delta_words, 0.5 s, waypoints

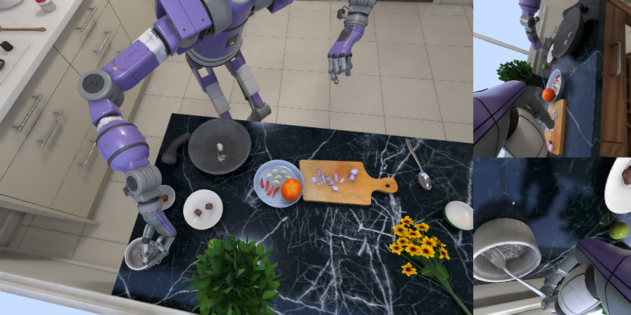R -288 681 16, -27 9 -96, 60 79 -9, 0, tips 15 39 124, 24 52 125, 5 51 125, -10 43 55. L 298 613 564, 27 83 -48, 79 9 61, 25, tips 15 -19 125, 15 -74 126, 6 -44 74, -10 -40 66. Camera 773, -7 91 42, 100 7 0

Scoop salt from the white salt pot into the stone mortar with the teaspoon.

R right 13 down 20 tipaway 5 ccw 2 tipleft 13t499511496i498495498m500495498r500500500 L right 0 close 1t500500500i500500500m500500500r500500500
